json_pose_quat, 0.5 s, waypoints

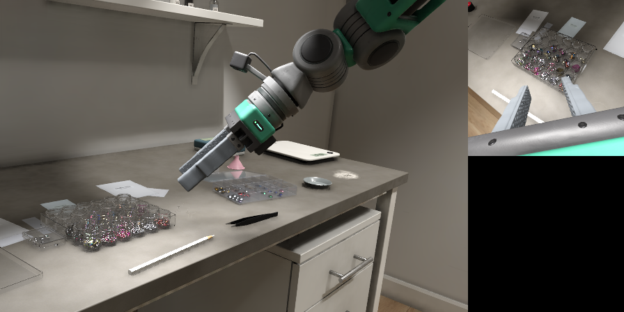R 130 -558 97, 50 -50 -71, -71 -70 0, 50. Camera 604 -85 282, -76 -62 -22, -64 76 8
{"arm": {"position": [0.130, -0.558, 0.097], "rotation": [0.147, 0.852, -0.356, 0.354], "gripper": 0.050}}

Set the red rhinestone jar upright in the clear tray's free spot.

{"done": true}
